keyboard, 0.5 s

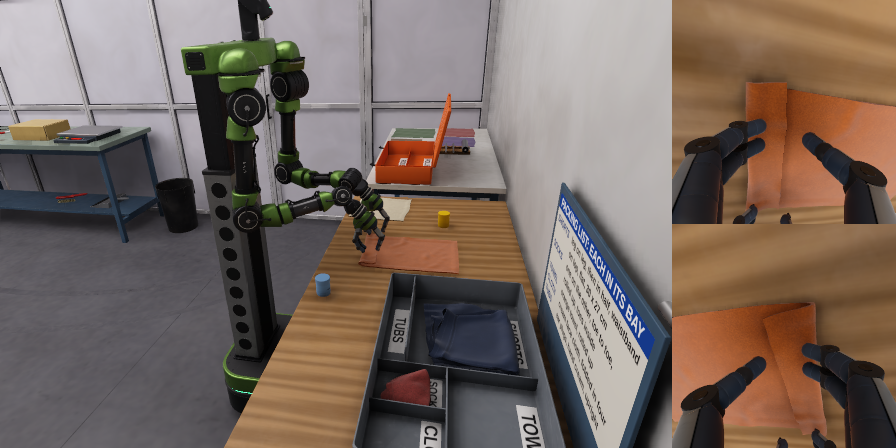R 94 794 1470, 16 99 5, -95 14 29, 38, tips 0 -28 145, 12 27 146, -12 27 146. L 129 793 1622, 12 99 -11, 98 -14 -15, 39, tips 0 29 145, 12 -27 147, -12 -28 146. Base. Camera 849, -2 42 91, 100 5 0

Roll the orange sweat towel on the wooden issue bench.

R> a5 f8 w2 i1 q1 j3 z25 thumb 0 -13 0 index 0 12 0 middle 0 13 0 L> a11 f9 w1 i1 e1 j3 z18 thumb 0 9 0 index 0 -8 0 middle 0 -8 0
